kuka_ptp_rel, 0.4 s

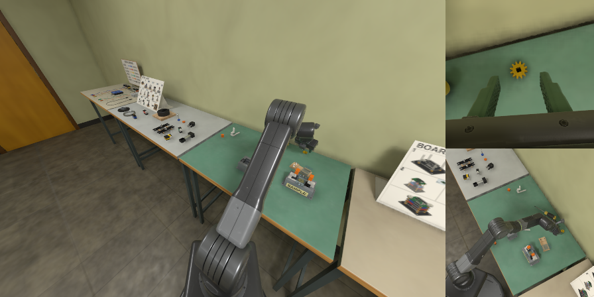R joints 34 58 56 -16 33 -155, 658 -511 50, 38 -43 -82, -75 -67 0, 50. Torso joints 443. Base. Camera -81 -2 618, 79 1 -61, 1 -100 0

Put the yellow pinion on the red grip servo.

PTP_REL {A1 0.06, A2 0.68, A3 -0.76, A4 0.09, A5 0.09, A6 -0.14}
